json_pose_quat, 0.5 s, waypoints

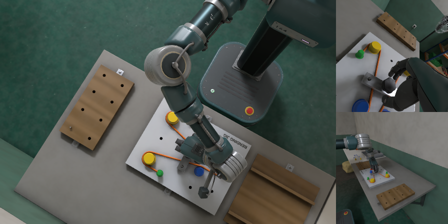R 530 -70 70, 0 0 -100, -5 -100 0, 45, tips 15 17 124, 23 77 125, 6 77 125, -10 40 66, -21 39 59. Base. Camera 622 -97 1184, -16 -9 -98, -50 87 0
{"arm": {"position": [0.530, -0.070, 0.070], "rotation": [0.002, -1.000, 0.027, 0.000], "gripper": 0.045, "thumb": [0.015, 0.017, 0.124], "index": [0.023, 0.077, 0.125], "middle": [0.006, 0.077, 0.125], "ring": [-0.010, 0.040, 0.066], "little": [-0.021, 0.039, 0.059]}, "base": [0.000, 0.000, 0.000]}

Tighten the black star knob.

{"arm": {"position": [0.529, -0.070, 0.071], "rotation": [0.003, -0.871, -0.492, 0.002], "index": [0.024, 0.078, 0.126], "middle": [0.006, 0.078, 0.125], "little": [-0.021, 0.039, 0.060]}, "base": [0.000, -0.001, 0.000]}
